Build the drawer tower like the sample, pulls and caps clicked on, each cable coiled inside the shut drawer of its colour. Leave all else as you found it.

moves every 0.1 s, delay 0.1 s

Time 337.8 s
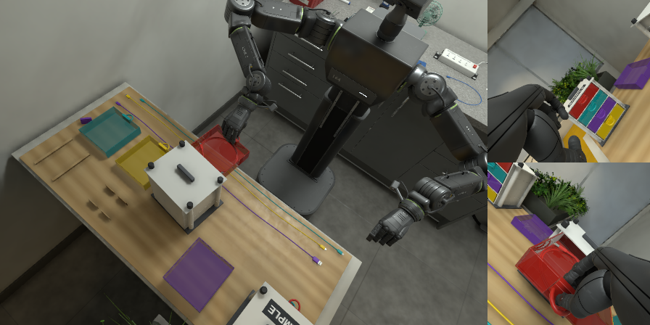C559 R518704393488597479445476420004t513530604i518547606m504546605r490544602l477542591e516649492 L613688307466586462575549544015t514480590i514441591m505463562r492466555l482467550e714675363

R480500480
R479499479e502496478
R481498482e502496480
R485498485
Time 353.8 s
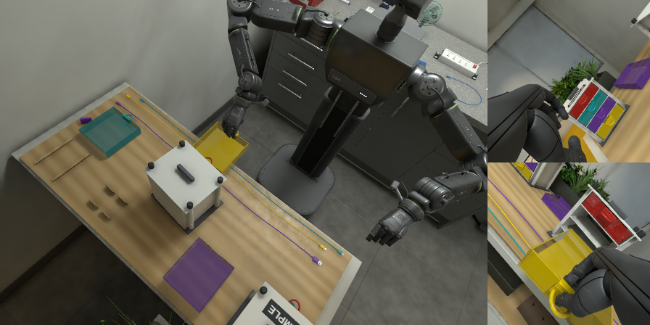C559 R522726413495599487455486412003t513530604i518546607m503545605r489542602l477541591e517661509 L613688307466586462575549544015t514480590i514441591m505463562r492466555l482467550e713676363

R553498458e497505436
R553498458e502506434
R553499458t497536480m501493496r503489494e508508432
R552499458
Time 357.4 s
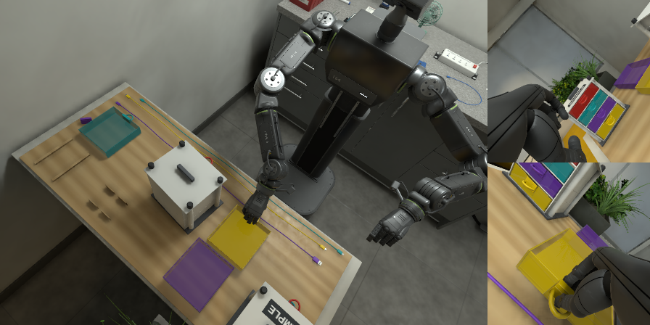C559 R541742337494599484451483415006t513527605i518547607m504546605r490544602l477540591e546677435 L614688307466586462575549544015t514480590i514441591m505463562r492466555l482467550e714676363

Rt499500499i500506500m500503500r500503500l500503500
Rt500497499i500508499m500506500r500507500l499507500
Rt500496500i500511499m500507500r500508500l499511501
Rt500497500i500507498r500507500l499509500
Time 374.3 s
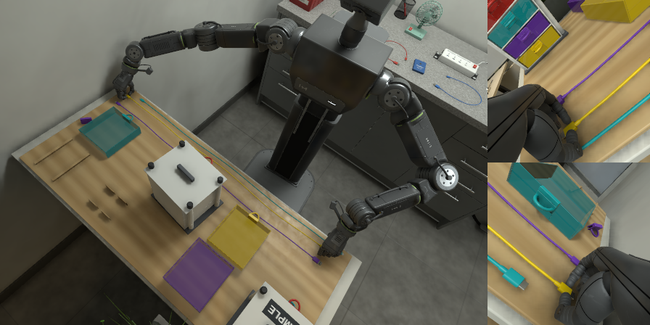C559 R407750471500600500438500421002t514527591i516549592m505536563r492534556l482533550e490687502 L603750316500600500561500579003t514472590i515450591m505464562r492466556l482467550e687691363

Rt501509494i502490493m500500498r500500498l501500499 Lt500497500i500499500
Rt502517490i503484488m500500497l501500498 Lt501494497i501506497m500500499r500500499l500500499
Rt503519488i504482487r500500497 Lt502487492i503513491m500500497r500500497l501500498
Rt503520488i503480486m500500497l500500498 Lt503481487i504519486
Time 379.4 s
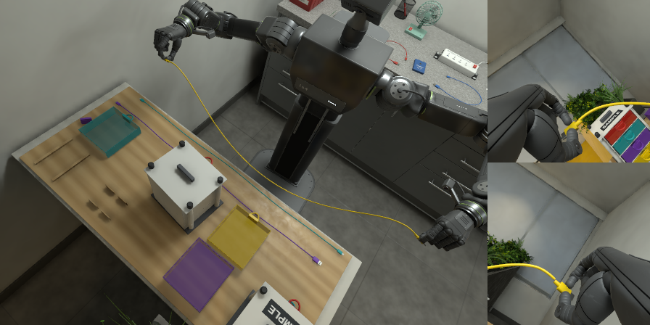C559 R461652423470563429458424450002t515528591i515547592m505538552r491535547l482536542e503688522 L626655297443575465562566541001t515471591i515452592m505462553r491465547l482465543e710649379

R517447470476492509500 L502451477496499515500
R517451469477492507500 L500454477496499514500
R517458467481493505500t502521487i505480484r500501500 L497460477497499511500
R519465465486494504500 L494465479497499508500
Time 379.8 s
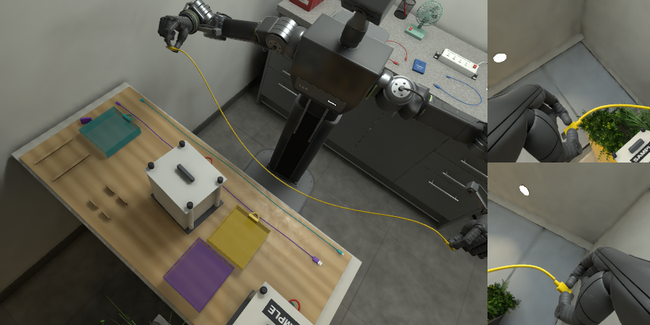C559 R468632412471537412471409471002t515528591i515547592m505538552r491535547l482536542e496685514 L627637288431562462549578538001t515471591i515452592m505462553r491465547l482465543e706653372

R522474461492496503500 L487472483498499505500
R525480458496498503500 L480477489
R527485454499500505500e476480455 L470480496499498501500
R528488450501500507500e478490442 L460482501499497500500
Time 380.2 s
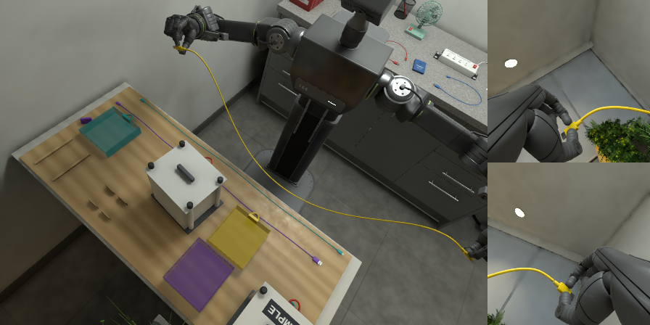C559 R476621398475525406476405481002t515528591i515547592m505538552r491536547l482536542e487679503 L623627281428556460543582536001t515471591i515452592m505462553r491465547l482465543e698658362

R530490444503500509500 L449484507498496499500
R532490438504499510500 L440485512497496498500
R533491435505499511500 L433486515497496498500
R532492436505500512500 L431488518497496498500e465490479
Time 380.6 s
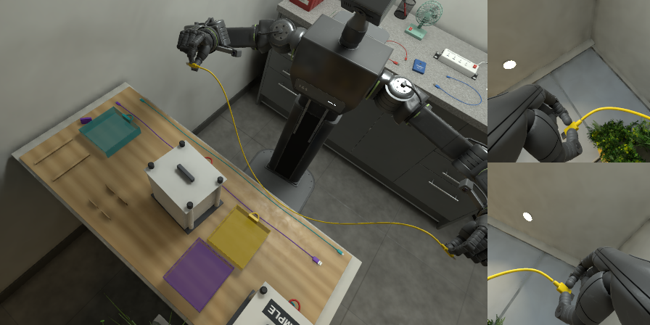C559 R486618379473524407485403479002t515528591i515547592m505538552r491536547l482536542e481677480 L606621282430556456543582537001t515471591i515452592m505462553r491465547l482465543e689657355

R527494440505500511500 L433490518497497498500
R522496446504500509500 L436492518497497497500
R514501453505500507500 L439496517498498495500
R506505458505500504500 L441500515499500492500
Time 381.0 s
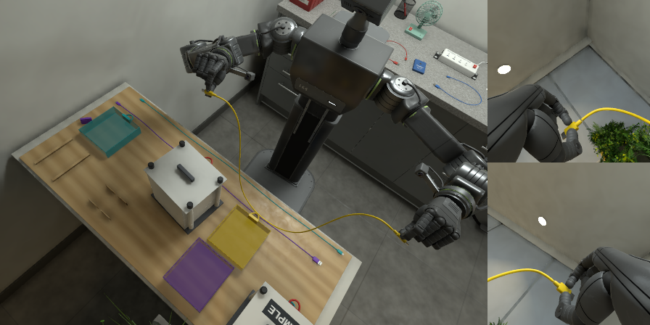C559 R496615357470525408497403474002t515528591i515547592m505538552r491536547l482536542e483675455 L582618287434557452545582536001t515471591i515452592m505462553r491465547l482465543e676654347

R500512462507500502500 L441505514501501486500
R497517464509500500500 L441509514504501481500
R496522466511500500500 L443513514506501478500
R495524468511499499500 L447516514507501477500e443473499
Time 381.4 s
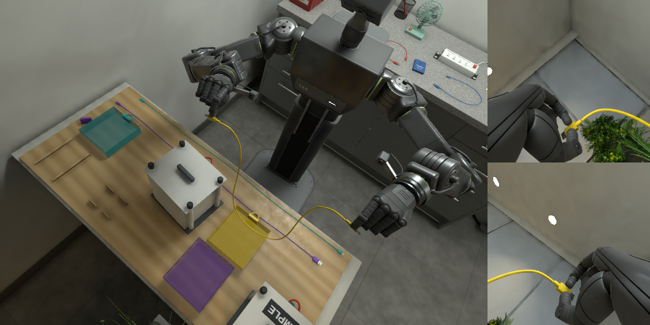C559 R497619341469532411501406466002t515528591i515547592m505538552r491536547l482536542e486672442 L559620292445570454559572538001t515471591i515452592m505462553r491465547l482465543e653648341

R494523470510499499500 L458518512505502479500e455478503
R494520472508499499500 L471518510504502484500
R496513480e504495490 L484514506502501490500
R499507490
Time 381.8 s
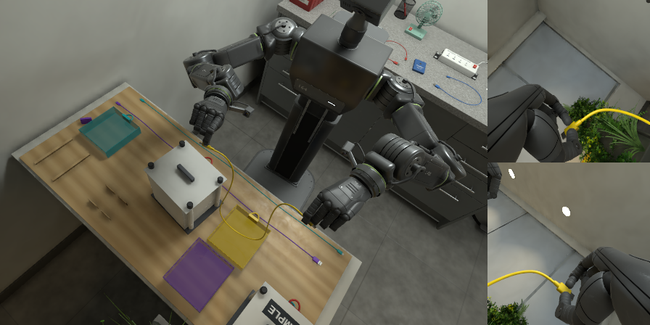C559 R495626331470542414501410456002t515528591i515547592m505538552r491536547l482536542e488671438 L545627295461583459574554540001t515471591i515452592m505462553r491465547l482465543e641642341

hold
hold
hold
hold
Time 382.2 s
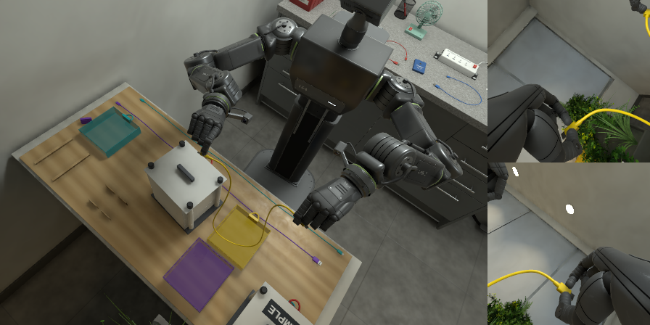C559 R495628329470543415501411455002t515528591i515547592m505538552r491536547l482536542e488670438 L544629295464584460576551541001t515471591i515452592m505462553r491465547l482465543e639641342

hold
hold
R500500501
hold
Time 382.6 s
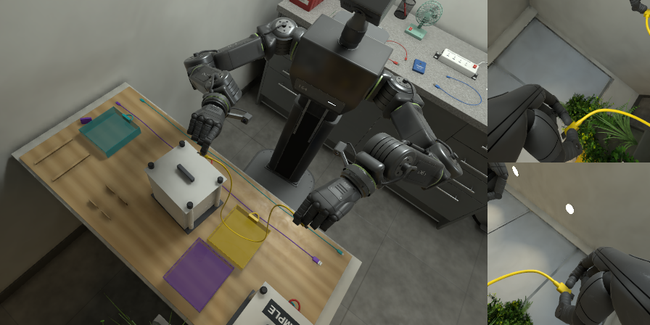C559 R495628328470543415501411455002t515528591i515547592m505538552r491536547l482536542e488670438 L544629295464584460576551541001t515471591i515452592m505462553r491465547l482465543e639641342

hold
hold
hold
hold
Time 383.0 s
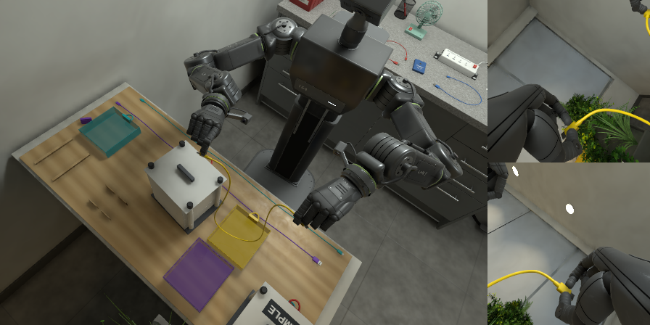C559 R494629328470543415501411455002t515528591i515547592m505538552r491536547l482536542e488670438 L544629295464584460576551541001t515471591i515452592m505462553r491465547l482465543e639641342

hold
hold
hold
hold
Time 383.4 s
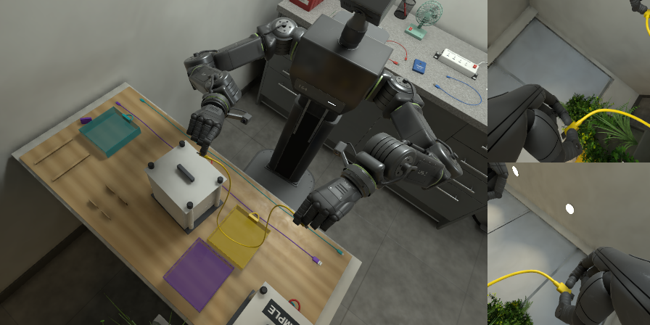C559 R494629328470543415501411455002t515528591i515547592m505538552r491536547l482536542e488670438 L544629295464584460576551541001t515471591i515452592m505462553r491465547l482465543e639641342

hold
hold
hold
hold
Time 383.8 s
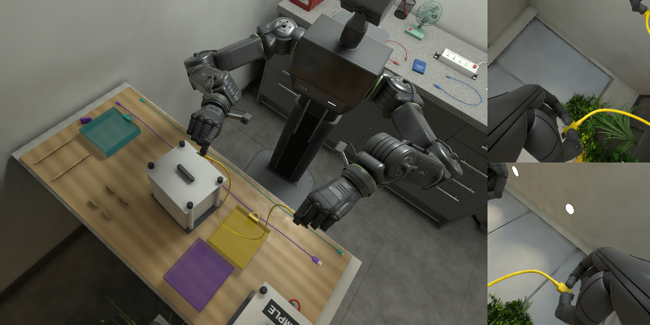C559 R494629328470543415501411455002t515528591i515547592m505538552r491536547l482536542e488670438 L544629295464584460576551541001t515471591i515452592m505462553r491465547l482465543e639641342

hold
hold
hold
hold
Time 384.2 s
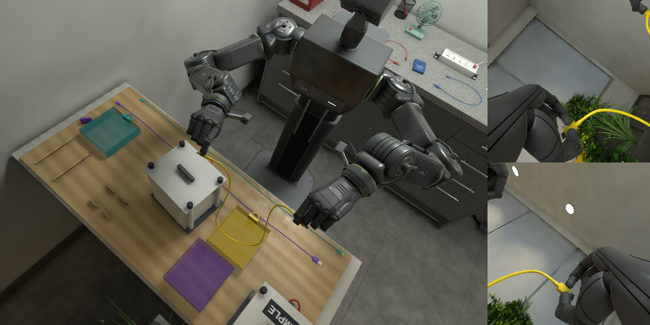C559 R494629328470543415501411455002t515528591i515547592m505538552r491536547l482536542e488670438 L544629295464584460576551541001t515471591i515452592m505462553r491465547l482465543e639641342

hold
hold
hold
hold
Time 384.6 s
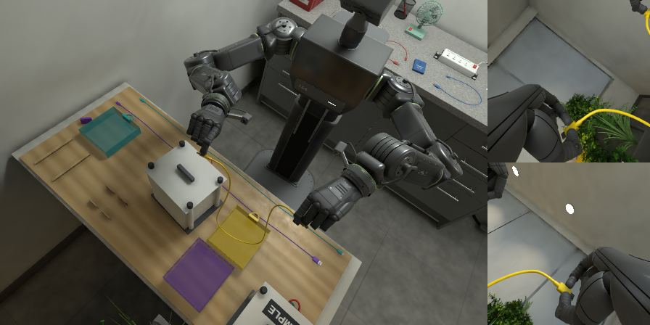C559 R494629328470543415501411455002t515528591i515547592m505538552r491536547l482536542e488670438 L544629295464584460576551541001t515471591i515452592m505462553r491465547l482465543e639641342

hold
R498502492500499500500 L502508501502501501500
R496505483499498500500 L503517501504503503500
R494506476498497500500 L504524501507504505500
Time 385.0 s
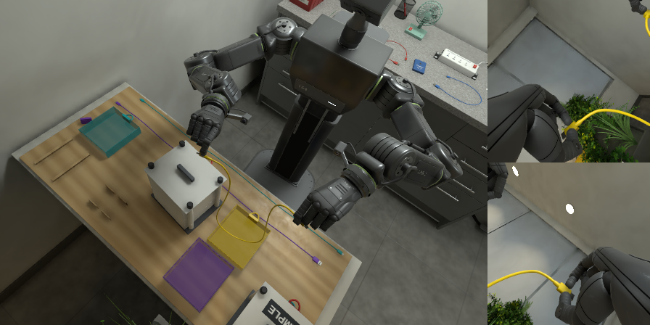C559 R494629327471543415501411455002t515528591i515547592m505538552r491536547l482536542e489670436 L544630295464585461576551541001t515471591i515452592m505462553r491465547l482465543e640643341

R493506475497496500500 L506528500510504507500
R493505476496496500500 L507530501512503508500
R494505478496496500500 L507530502513503508500
R494504480496496500500 L507529502513503508500
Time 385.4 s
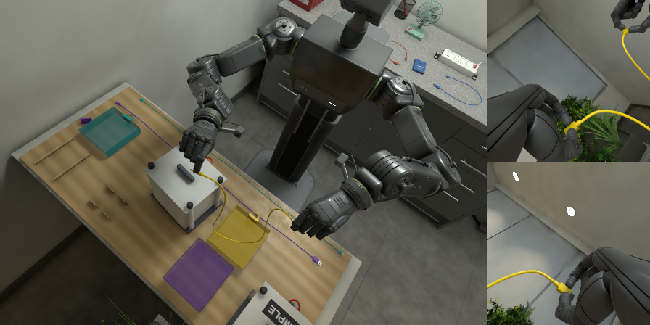C559 R491631317475540412503409458002t515528591i515547592m505538552r491536547l482536542e492671431 L545640295455585473573553544001t515471591i515452592m505462553r491465547l482465543e645651340

R495504483496496500500 L506527502512503508500
R495504488496497499500 L505524502510503506500
R497504493497499498500 L503519501508502504500
R497504500498501497500 L500514501505501501500
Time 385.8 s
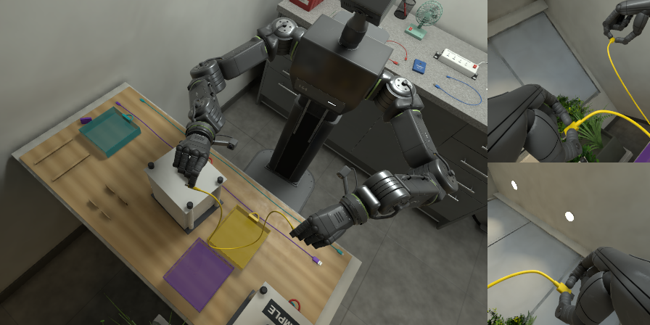C559 R490633312479537409504408462002t515528591i515547592m505538552r491536547l482536542e494670428 L547649296447584485570553548001t515471591i515452592m505462553r491465547l482465543e649657340

R497503506499503495500 L497510501503501498500
R494502514500505491500 L492507500503501494500
R492502520500507488500 L489505499504501492500
R490502525500508486500 L486504497504502490500
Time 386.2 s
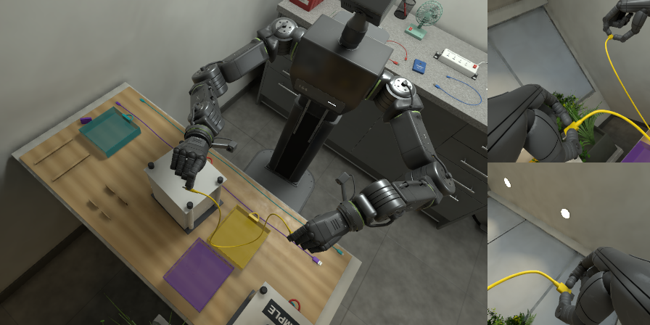C559 R488634313479538410495407463002t515528591i515547592m505538552r491536547l482536542e496676428 L546654296449586491572548550001t515471591i515452592m505462553r491465547l482465543e645658340

R490502528499509484500 L485503497504502489500
R492502530499509484500 L485503497504502488500
R495503530498509484500 L487503498504501489500
R499504529498507486500e502518508 L490505499503500491500
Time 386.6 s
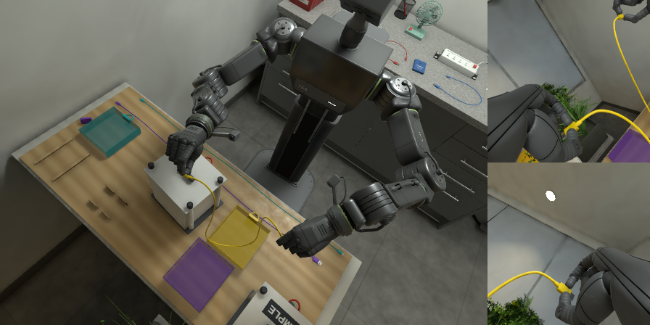C559 R485635321477541412477410464002t515528591i515547592m505538552r491536547l482536542e496682430 L541655294459591497578536550001t515471591i515452592m505462553r491465547l482465543e637654340

R505505527497505488500e502518509 L494507500501499494500
R514510526497501491500 L501512502498498498500
R524517526497497493500 L507519504495497502500e519511497
R535526529496492494500e504518512 L516528507492494507500e537523496
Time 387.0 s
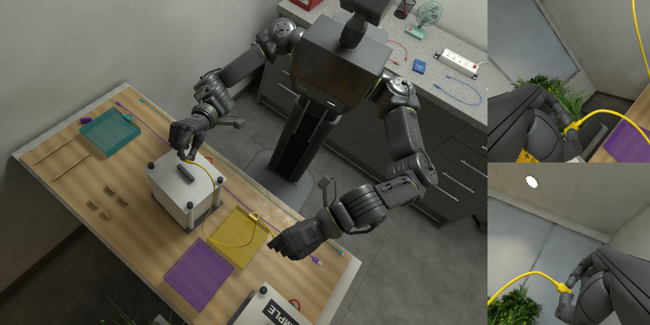C559 R487638332479542412460414469002t515528591i515547592m505538552r491536547l482536542e497691436 L539659294467594498581529552001t515471591i515452592m505462553r491465547l482465543e634654340

R544534533496488495500e508539533 L522536509490492510500e548531497
R551542536496485496500e511543540 L525543512487491513500
R553545537496483496500e514543544 L524546513486491514500
R552544535496483496500e514537545 L519548512485491514500
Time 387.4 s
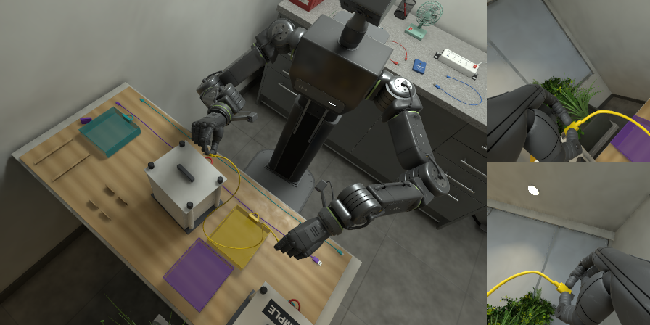C559 R500649341491539408459415468002t515528591i515547592m505538552r491536547l482536542e499701445 L545670295459590484572543554001t515471591i515452592m505462553r491465547l482465543e647662340

R548541531497483496500e513530543 L512547510484490513500
R538533524498484497500e509519535 L500547507484488511500
R527523516499486498500e503509526 L488548505483485510500
R513511505499489499500e494497514 L473550502482482509500
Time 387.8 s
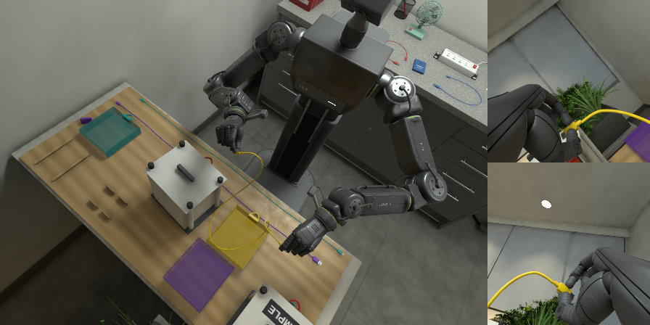C559 R518664353512535407462415463002t515528591i515547592m505538552r491536547l482536542e504714462 L549689298449576460555565552001t515471591i515452592m505462553r491465547l482465543e656685346

R502501496500492500500e486487503 L461552500481479508500
R492492486501493501500e479477493 L454551499481478506500
R485486479502493502500e475469486 L452547499482479504500
R480481473502494503500e472461482 L457537498484483501500
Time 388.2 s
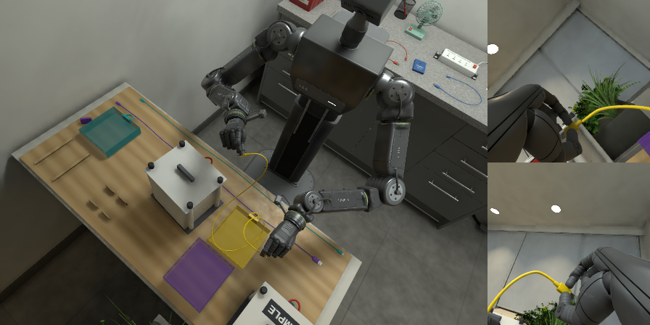C559 R519664351522535409466415459002t515528591i515547592m505538552r491536547l482536542e498707460 L536706296456560433537580547001t515471591i515452592m505462553r491465547l482465543e634706358

R477477470502494504500e472455479 L464524496488488498500
R476475467503495504500e473449478 L477503490492493496500
R475474466503495504500 L489481483496498495500
R476475466503496504500 L500460477499501493500
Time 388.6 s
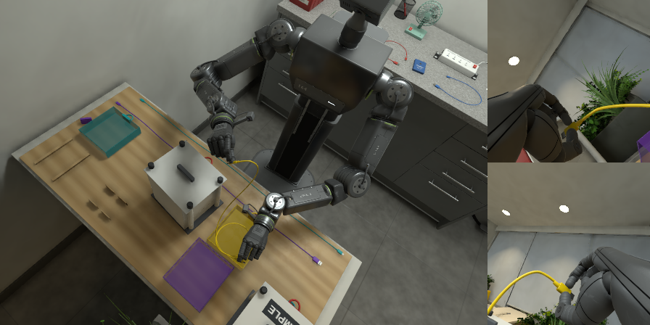C559 R512658341526538412472415455002t515528591i515547592m505538552r491536547l482536542e491695455 L525714294466551421533585540001t515471591i515452592m505462553r491465547l482465543e619707363

R477476469503496503500 L506445475502503492500e504471475
R480479473503497503500 L508440476503504492500e507465472
R483482480502498503500 L509444479504504492500
R489488488502499502500 L506461486504502491500
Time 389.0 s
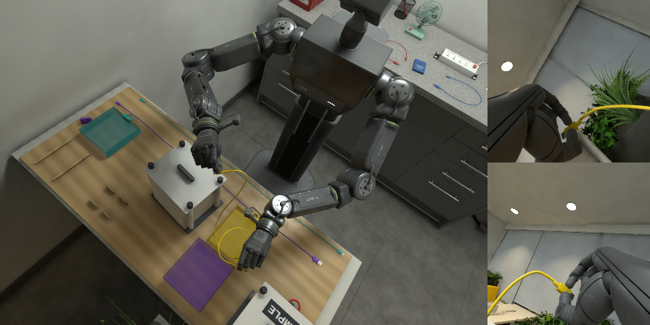C559 R504650330530543415477416450002t515528591i515547592m505538552r491536547l482536542e485676448 L525698286469554422541582540001t515471591i515452592m505462553r491465547l482465543e620698356

R495494496 L503482494505499490500
R500501505 L497510502506496489500
R504506513501501500500 L493532508507493488500
R507510521502502500500 L489551512508490488500
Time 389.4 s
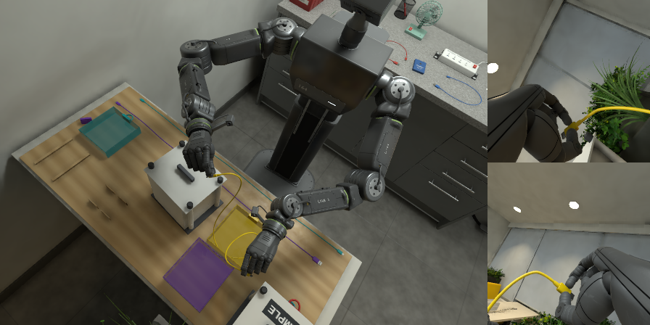C559 R501648327530544416479417449002t515528591i515547592m505538552r491536547l482536542e483667447 L526690282475562426550574545001t515471591i515452592m505462553r491465547l482465543e620690352

R509512526501503501500 L488562514509489488500
R511515530501504501500 L489565514510490489500
R512516532501504500500 L493563515511491490500
R512516533501504500500 L502559521512494492500e482508516
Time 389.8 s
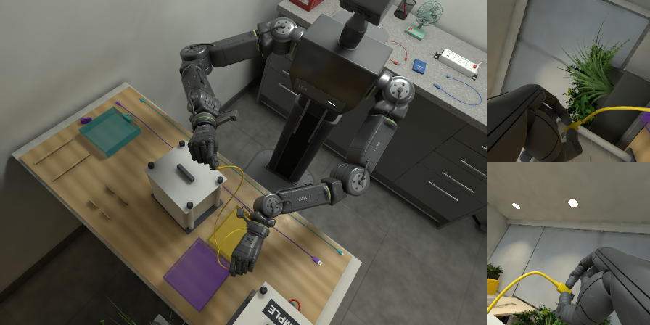C559 R503652335527546415478417448002t515528591i515547592m505538552r491536547l482536542e483677453 L522711286494572431554561559001t515471591i515452592m505462553r491465547l482465543e609693358

R512516532501504500500 L512555529514497495500
R512515529500504500500 L524552538516499497500
R512513525500505500500 L531548544517501499500
R510510519500505500500 L531540542514503500500
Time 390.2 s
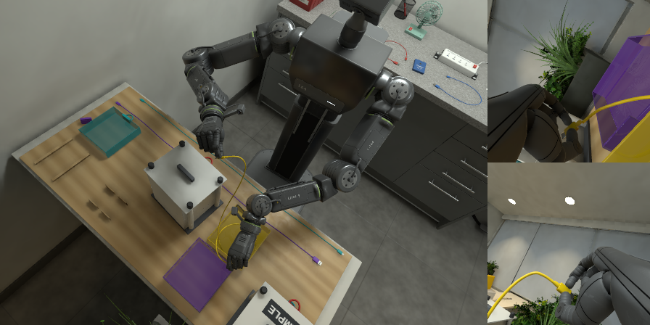C559 R506658346522547415475418449002t515528591i515547592m505538552r491536547l482536542e485686462 L525731296503583444554546570001t515471591i515452592m505462553r491465547l482465543e608699363

R507507514501505500500 L526529534511503500500t501480485i504520484r500499500
L517516521
hold
R501500501
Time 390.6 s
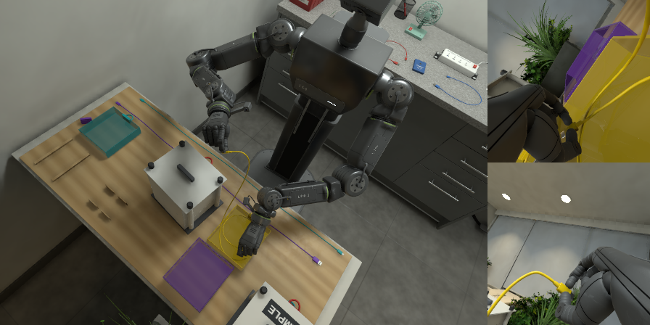C559 R508661352517547414472418450002t515528591i515547592m505538552r491536547l482536542e487692466 L534744309502590456556536574001t514470591i516452592m505462553r491464547l482465543e620709365

L501500501501500500500
hold
hold
hold
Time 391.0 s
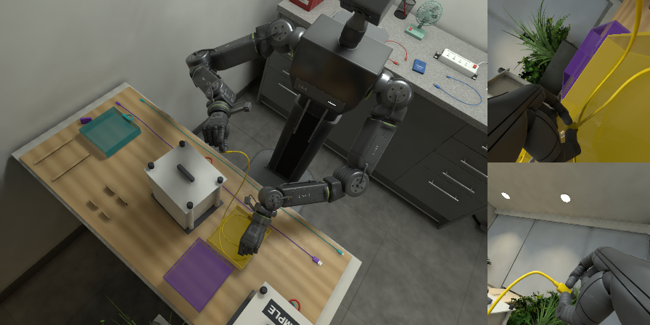C559 R508661352517548414472418449002t515528591i515547592m505538552r491536547l482536542e487692466 L534744309502590457556535575001t514470590i516451593m505462553r491464547l482465543e621710365

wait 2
R502499500
hold
Lt503481487i504520484
hold
R502499501
hold
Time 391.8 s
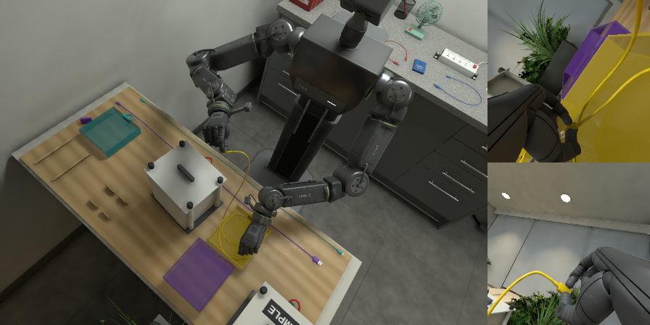C559 R508661352517548414472418449002t515528591i515547592m505538552r491536547l482536542e487692466 L534744309502590457556535575001t514470590i516451592m505462553r491464547l482465543e621710365

R502498498499501501500 Lt501489494i502512493
R502495493498503502500 Lt501500500i500501500
R503489485496505504500 Lt500501500i500499500
R505483475494506505500 Lt500502500i500498500
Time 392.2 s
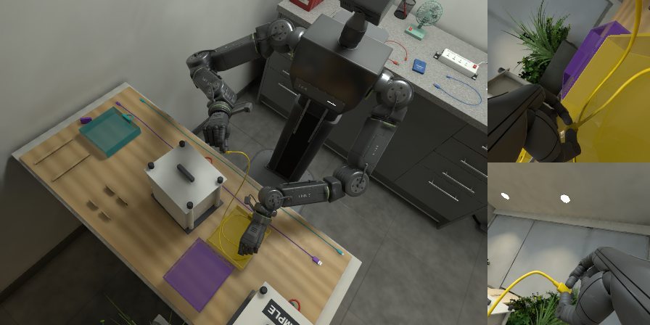C559 R508661351516547413472418451002t515528591i515547592m505538552r491536547l482536542e487693465 L534744309502590457557535575001t514471590i516451593m505462553r491464547l482465543e621710365

R506478466492507507500 L501498500t500503500i500497500
R508475460491508509500 L502497499t500506500i499494499m500501503r500501502l500501501
R509475458490509510500 L504489498t500508500i498491499m500501506r500501503l500502504
R512475458489509510500e529504447 L508479496m500501506r500503504l500501503e506493490
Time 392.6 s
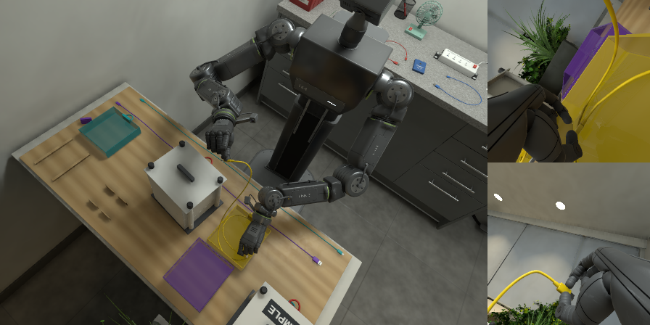C559 R509654340505540409475412460002t515528591i515547592m505538552r491536547l482536542e493696450 L534744309502590457557535575006t514474590i516448592m505463554r491464548l482465543e621709365

R514478461489509510500 L511467493m500500505r500501505l501501504e510489486
R516483467490509509500 L515457490i500499500m500500504l501501503
R520491476491509507500 L518451488r500499503l501501503
R524498486491509506500 L520449486r500500502
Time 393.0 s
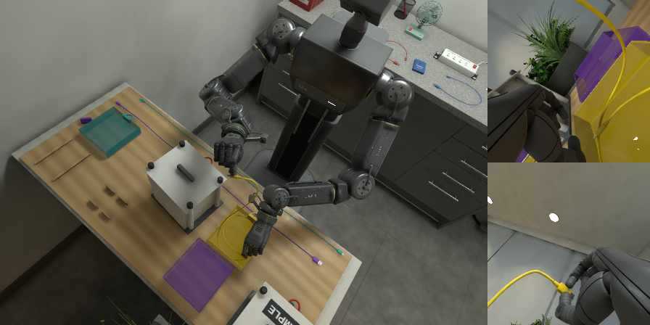C559 R513646325491528404482405474002t515528591i515547592m505538552r491536547l482536542e503698434 L537734307502590457556535575015t514480590i514441592m505464561r492466553l482467548e624707361

R531505496491509505500 L526449485499503501500l500500501
R536511504492509505500e548530490 L535449485499507502500r500500501l500500501
R541515510492510504500e542528498 L547449484498513505500
R543518514492511504500e534524503 L559449484498520508500e576477483
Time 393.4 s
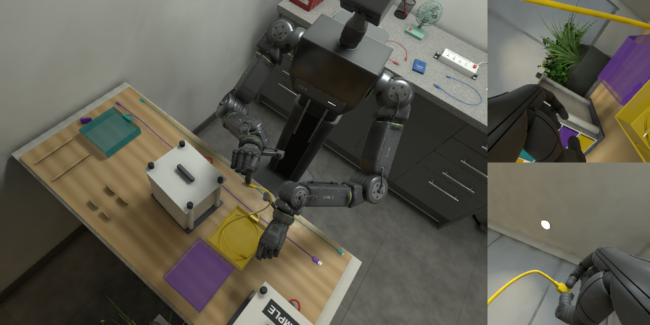C559 R522647322480518404487402485002t515528591i515547592m505538552r491536547l482536542e519707427 L546716301499590456559536573015t514480590i514441592m505464562r492466555l482467550e633702355

R540520515493511504500e524519506 L565452486498522509500
R535522515494511505500e513512507 L566457487498520509500
R525525513496510505500e506508507 L559465489499514508500
R513527509499510504500e506507506 L550473489500508506500
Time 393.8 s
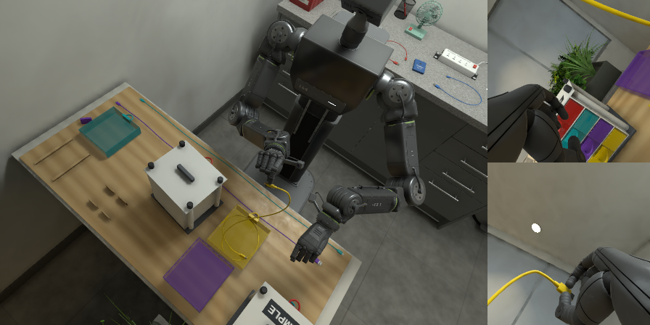C559 R537655327465508407491401495002t515528591i515547592m505538552r491536547l482536542e529714429 L570698296478587457571545554015t514480590i514441592m505464562r492466555l482467550e666691351

R499533504504511503500e506508507 L542480490500504504500
R487539500510513503500 L539484490500501503500
R476547497516514503500 L536486490
R468552496521515502500 L534488491501500502500
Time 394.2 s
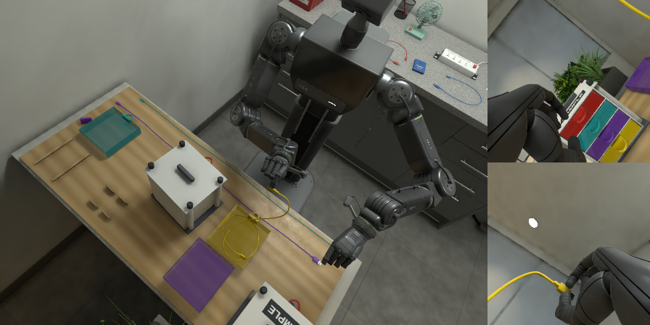C559 R537665328454510412494400492002t515528591i515547592m505538552r491536547l482536542e530717432 L583692292472586458571548551015t514480590i514441592m505464562r492466555l482467550e678685354

R462554494524516500500 L530490492
R459552493526516499500e499500500 L527493493500500501500
R460544490526514499500 L520496495500500501500
R463533489524512500500 L511498497
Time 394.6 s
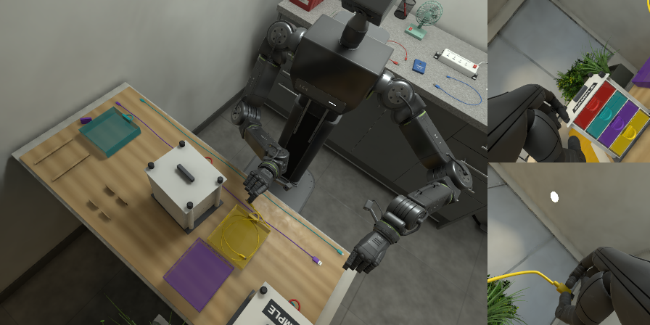C559 R525685326438531428492406467002t515528591i515547592m505538552r491536547l482536542e531719434 L594688289470586458570549551015t514480590i514441592m505464562r492466555l482467550e686679357

R467521486522509501500t502521486
R470510484521507503500
R472503481520505504500
R473499479520505506500
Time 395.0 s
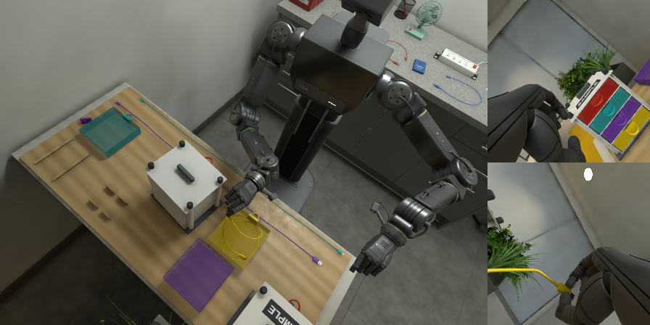C559 R512695321429547447488418443002t514528591i515547592m505538552r491536547l482536542e529715429 L597688288469586459570550551015t514480590i514441592m505464562r492466555l482467550e688677358

R474498478519505507500
R475499478518505508500e493467472 L500499502
R479499480517504507500e492465474
R481498483515504507500e492464477
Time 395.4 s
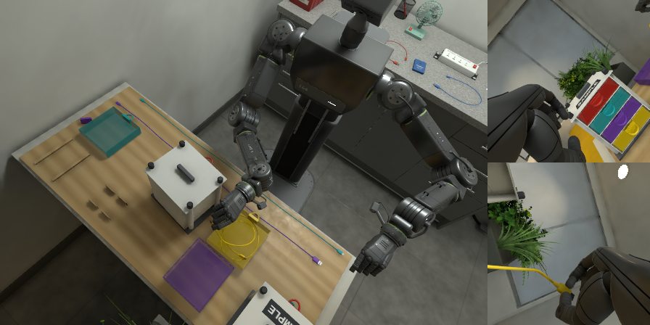C559 R502696314422551464490433426002t514528591i515547592m505538552r491536547l482536542e527705420 L597688288469586459570550551015t514480590i514441592m505464562r492466555l482467550e688677358

R486499488513504505500e496470482
R492502494510503504500e498478487
R501512499508501503500e498488493
R509526503506499502500e498498499
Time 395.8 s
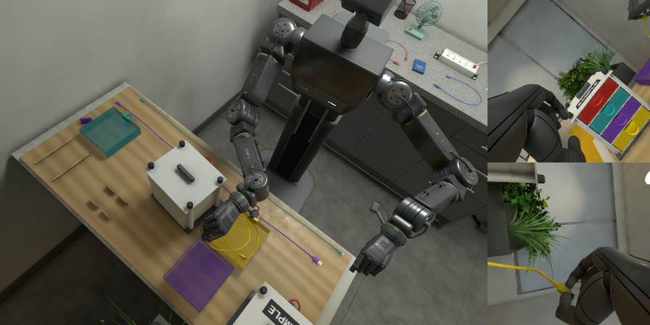C559 R497696308417550476491446416002t514528591i515547592m505538552r491536547l482536542e525695414 L597688288469586459570550551015t514480590i514441592m505464562r492466555l482467550e689677358

R515541506505497502500e501508504
R519552508505495501500
R521555510504495501500
R523552511503494501500
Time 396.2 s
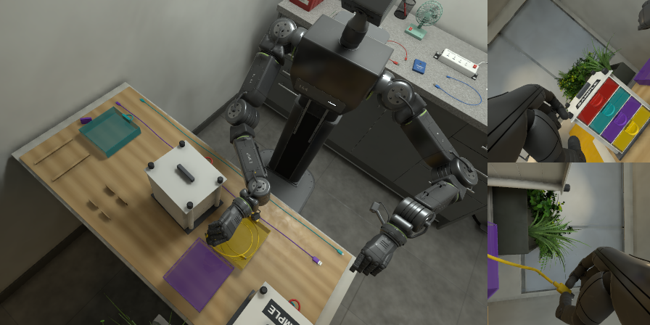C559 R501709310416549478495452413002t514528591i515547592m505538552r491536547l482536542e525697415 L597688288469586459570550551015t514480590i514441592m505464562r492466555l482467550e689677358

R521540512
R516525514501497500500
R511512515500500499500
R507504517498502497500
